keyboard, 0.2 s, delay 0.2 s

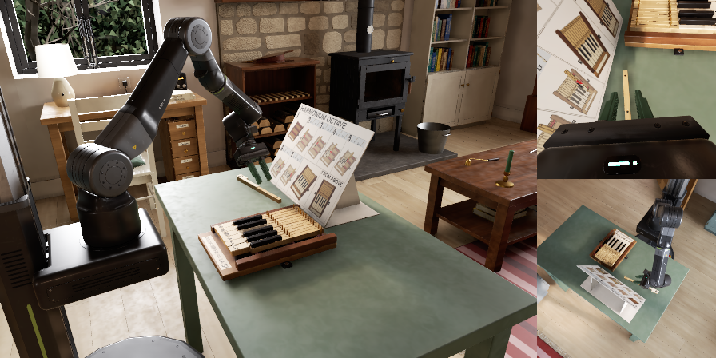R -31 522 1239, 42 71 -57, -81 0 -59, 30. Base. Camera 581, -1 39 92, 100 3 0

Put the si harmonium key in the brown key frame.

> d2 f11 s2
